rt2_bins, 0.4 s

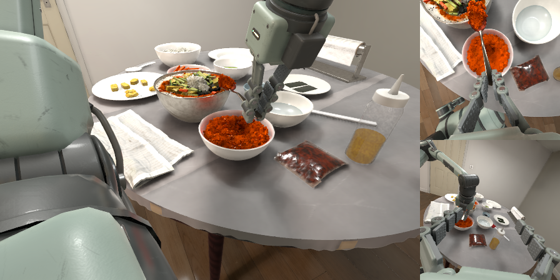R 389 15 333, 38 92 -7, 92 -36 15, 116. L 379 282 133, 10 31 -95, 95 -31 0, 9. Camera 121 70 304, 49 65 -58, 80 -60 0

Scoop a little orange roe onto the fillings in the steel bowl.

0 128 128 128 128 128 128 0 149 168 137 113 127 153 254
